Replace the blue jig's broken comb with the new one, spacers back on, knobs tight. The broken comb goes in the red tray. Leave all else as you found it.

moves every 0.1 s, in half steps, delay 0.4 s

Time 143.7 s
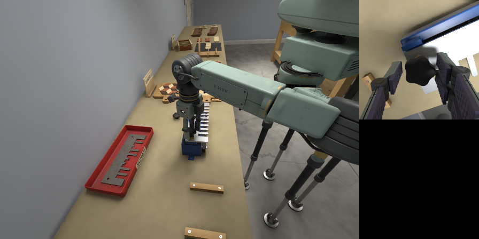C540 R503607360500600500546500589047e570553301

R500500500500388500500e497504499
R500500500499384498500e500490504
R500500500500384500500e497504499
R500500500500384500500e503494503
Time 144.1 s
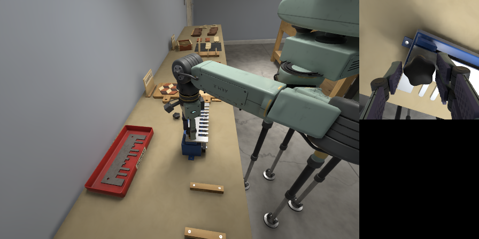C540 R503607360500600500467500595047e570554300

R500500500500386500500e500502500
R500500500500384500500e504488505
R500500500500410500500
R500500500500452500500
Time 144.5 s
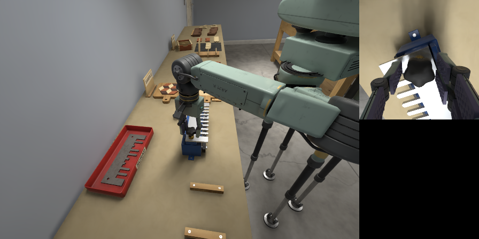C540 R503607360500600500409500542047e570553301

R500500500500486500500
hold
R500500500500500500460
R500500500500502500460
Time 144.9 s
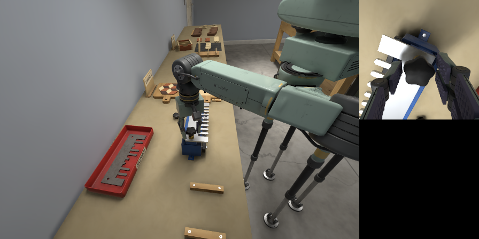C540 R503607360500600500405500469047e571551301

R500500500500502500460
R500500500500500500461
hold
hold
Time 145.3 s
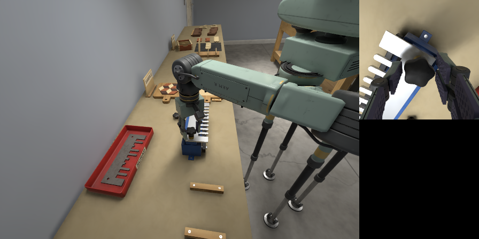C540 R503607360500600500407500463045e572550302

hold
hold
R500500500500544500500
R500500500500590500500
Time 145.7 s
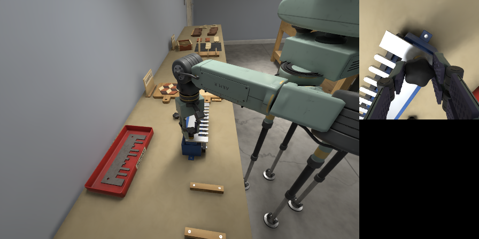C540 R503607360500600500407500463036e572550302

R500500500500612500500e480554485
R500500500500616500500
R500500500500616500500
R500500500500614500500e491524495
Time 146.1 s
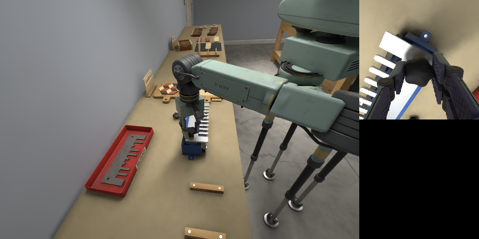C540 R503607360500600500404500472036e571551301

R500500500500614500500e497512497
R502500499500612500500e502500499
R502500499500612500500e502500499
R502500499500616500500e501506497
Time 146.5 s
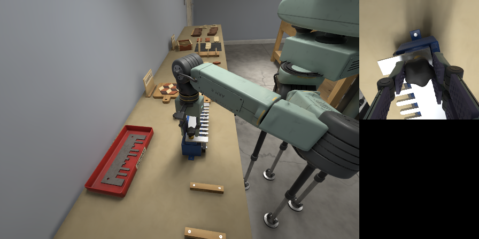C540 R503607360500600500413500549036e567561299

R502500499500616500500e502500499
R502500499500616500500e502500499
R501500497500616500500e504492500
R501500497500612500500
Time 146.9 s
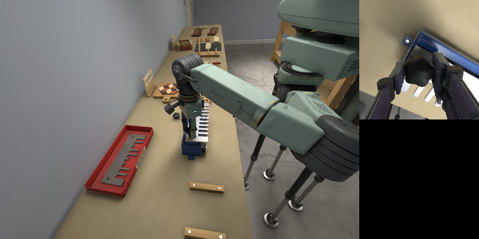C540 R503607360500600500475500597036e567563299

R501500497500616500500e503496501
R501500497500614500500e500502500
R501500497500614500500e505488502
R501500497500614500500
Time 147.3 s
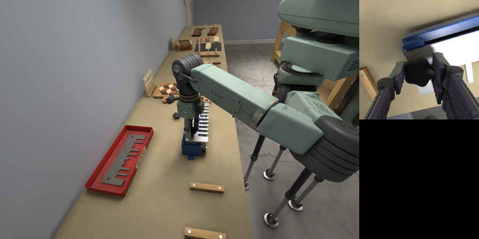C540 R503607361500600500552500585036e567563299

R501500497500614500500e502500499
R501500497500616500500e500500500
R499500498500612500500e504490500
R498500496500612500500e502500499
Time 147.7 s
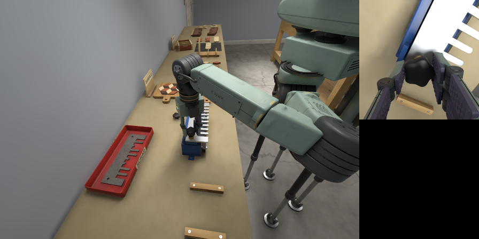C540 R503607361500600500598500521036e567563299

R499500498500614500500e499506498
R499500498500616500500e502500499
R499500498500614500500e502500499
R499500498500614500500e503494501
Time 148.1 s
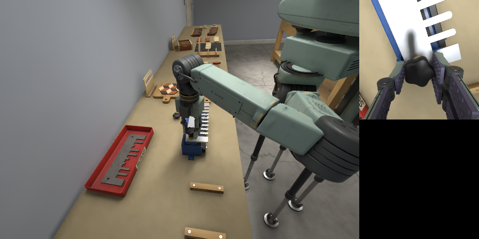C540 R503607361500600500583500444036e567563299

R499500498500614500500
R499500498500606500500e492522497
R499500498500572500500
hold
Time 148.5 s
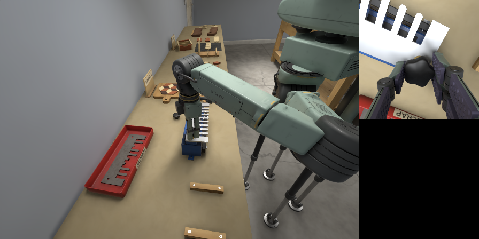C540 R503607360500600500517500402036e567563299

hold
hold
R499500498500500500511
hold
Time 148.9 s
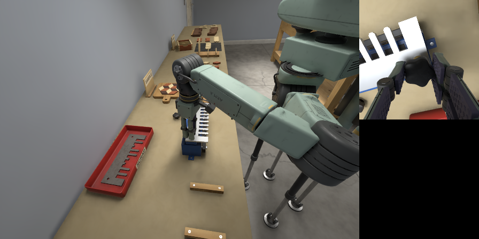C540 R503607360500600500451500413036e565566298

hold
hold
hold
hold
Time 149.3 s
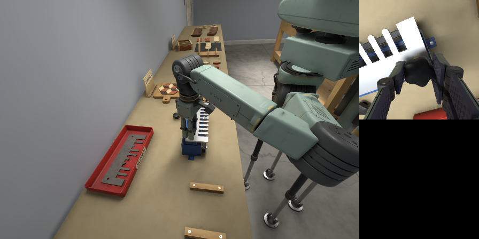C540 R503607360500600500449500414036e565566298

R501500502500476500500
R501500502500432500500
R500500500500400500500
R500500500500388500500
R500500500500386500500
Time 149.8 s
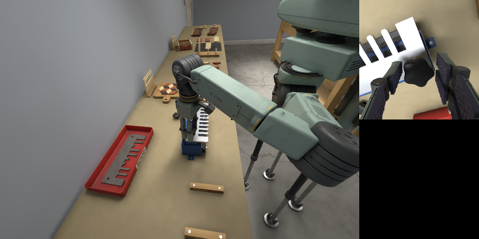C540 R503607360500600500449500414047e565566298

R500500500500386500500e520448511
R500500500500384500500e511472506
R500498500500384500500e505488502
R500500500500388500500e498510496
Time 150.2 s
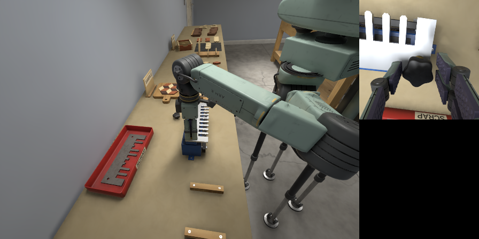C540 R503607360500600500506500400047e568560299

R499500498500388500500e502500499
R500500500500384500500e499506498
R500498500500382500500e503492503
R500500500500384500500e501504497
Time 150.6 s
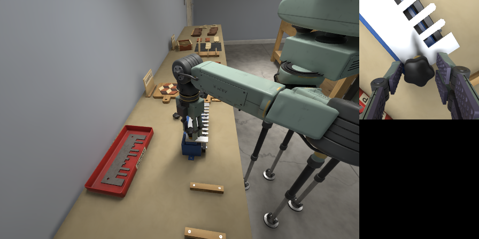C540 R503607360500600500577500436047e570554300

R500500500500386500500e503494501
R500500500500388500500e499504498
R500500500498384501500e502492504
R500500500500386500500e498502501
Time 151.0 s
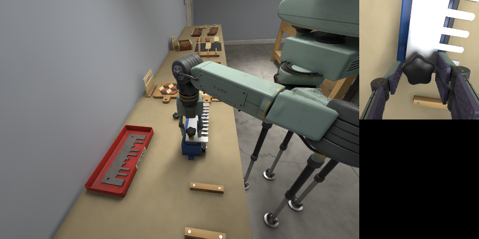C540 R503607360500600500599500511047e570554300

R500500500500384500500e497504499
R500500500500384500500e498508496
R500500500500386500500e500500500
R500500500500386500500e502500499
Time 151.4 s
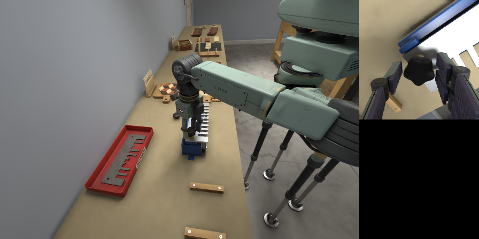C540 R503607360500600500561500579047e570554301

R500498500500386500500e501496502
R500500500500386500500e501496502
R500500500500384500500e501496502
R500500500500384500500e500500500
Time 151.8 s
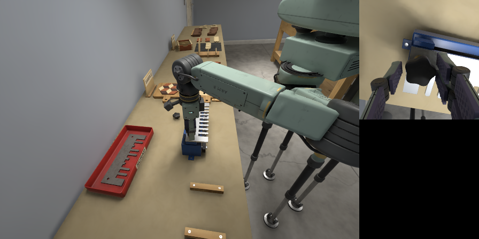C540 R503607360500600500484500599047e570554300

R500500500500384500500e495510498
R500500500500386500500e498500501
R500500500500386500500
R500500500500412500500
